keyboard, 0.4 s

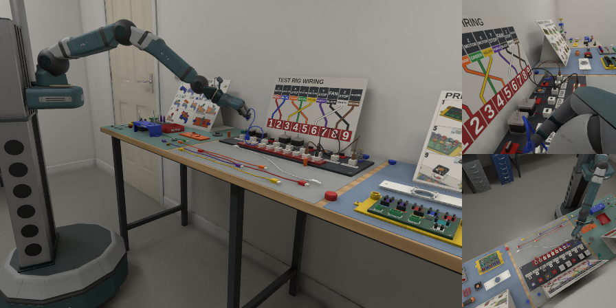R 71 171 1222, 56 67 48, 67 -3 -74, 3, tips 15 35 124, 16 61 126, 7 45 63. Base. Camera 297, 1 27 96, 100 -3 0

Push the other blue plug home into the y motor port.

> d23 f35 s1 x3 thumb 0 3 -1 index 1 -4 -2
